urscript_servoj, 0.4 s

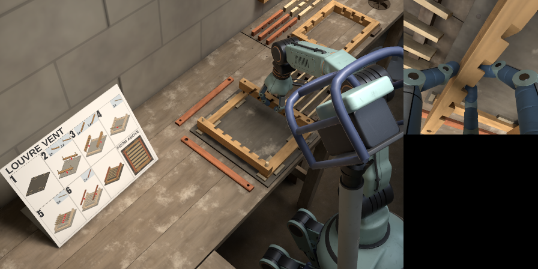R joints 24 -2 107 7 59 -112, 397 -151 72, 5 -1 -100, 6 100 -1, 28, tips 0 -24 147, 18 11 146, -17 10 146. Torso joints 54. Base. Camera -83 853 1260, 39 -49 -78, -78 -63 0
servoj([0.4117, -0.0314, 1.8689, 0.1179, 1.0364, -1.9626])
rq_move(205)
set_thumb([0.000, -0.024, 0.147])
set_index([0.018, 0.011, 0.146])
set_middle([-0.017, 0.010, 0.146])
set_torso([0.054])
set_base([0.000, 0.000, 0.0000])

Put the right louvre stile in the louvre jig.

servoj([0.4055, -0.0061, 1.9109, 0.1208, 0.9674, -1.9649])
rq_move(232)
set_thumb([0.000, -0.015, 0.144])
set_index([0.016, 0.005, 0.144])
set_middle([-0.017, 0.005, 0.145])
